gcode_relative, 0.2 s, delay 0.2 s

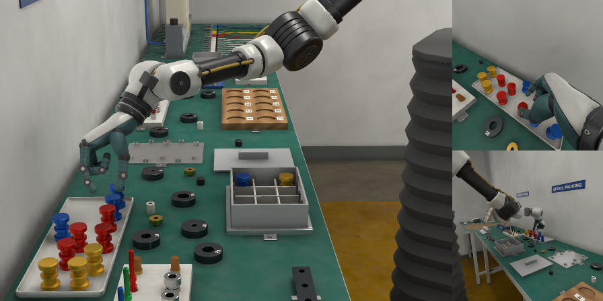R 556 -571 92, 36 33 -87, 70 -72 2, 18, tips 15 24 125, 15 70 125, 6 43 74, -10 40 66, -21 39 59. Base. Camera 1362 150 551, -81 -47 -35, -50 87 0

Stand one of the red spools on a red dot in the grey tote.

G91 G1 X-0.4 Y0.4 Z-0.2 A0.2 B0.0 C-0.5 S18.0
